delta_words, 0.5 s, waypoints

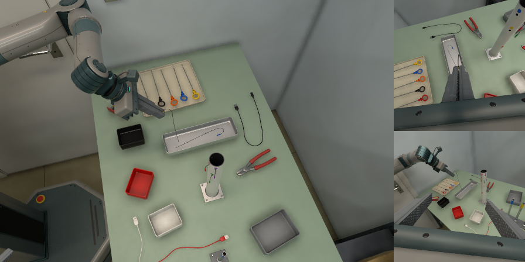R -287 580 10, 39 41 82, 79 31 -53, 128. L -118 775 485, 57 82 9, 15 0 -99, 2. Camera 1063, 0 88 48, 100 0 0

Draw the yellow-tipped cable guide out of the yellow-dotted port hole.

R right 0 tipaway 0 L left 7 down 35 away 18 ccw 7 close 2
